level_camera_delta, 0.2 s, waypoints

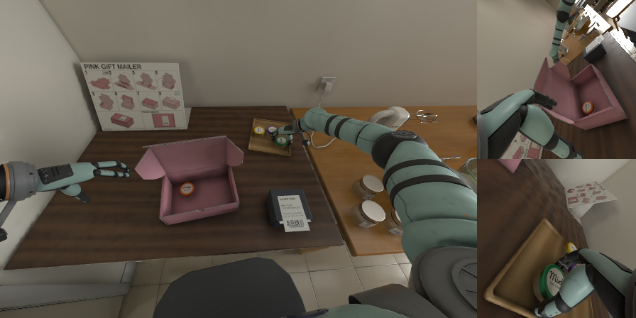R 225 555 540, 7 99 13, -90 1 44, 65, tips 12 -1 104, 18 77 105, 3 77 105. L -302 348 180, 4 98 21, -75 17 -63, 81, tips 13 10 103, 17 -87 105, 3 -90 105. Base. Head -11 43. Camera 580, 2 79 61, 100 -3 0

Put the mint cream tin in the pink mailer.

R499502500500498500486t501507500i500493500m500493500 L500500501499500501499t500500500i500499500m500500500 B501500500 E500500
